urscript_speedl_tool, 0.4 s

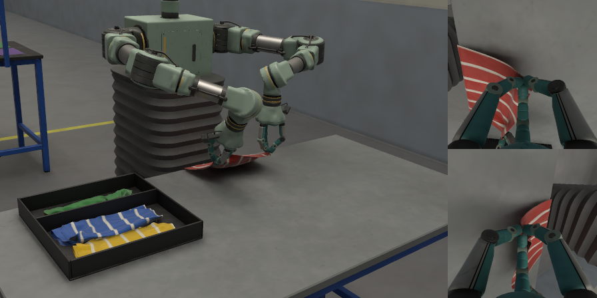R 3 575 1492, -30 87 40, -4 -43 90, 3, tips 0 -9 146, 7 4 146, -9 5 146. L 166 575 1607, 0 100 0, 98 1 -20, 0, tips 0 10 146, 4 -4 146, -5 -2 142. Base. Camera 655, 1 34 94, 100 -4 0

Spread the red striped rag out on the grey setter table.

speedl(in_tool([-0.042, -0.071, -0.006, 0.06, -0.05, -0.01]), a=5) # right
rq_move(201) # right
set_thumb([0.000, 0.000, 0.000]) # right
set_index([0.000, 0.000, 0.000]) # right
set_middle([0.000, 0.000, 0.000]) # right
speedl(in_tool([-0.054, 0.059, 0.038, -0.01, -0.01, 0.00]), a=5) # left
rq_move(211) # left
set_thumb([0.000, 0.000, 0.000]) # left
set_index([0.000, 0.000, 0.000]) # left
set_middle([0.000, 0.000, 0.000]) # left
set_base([0.000, 0.000, 0.000])
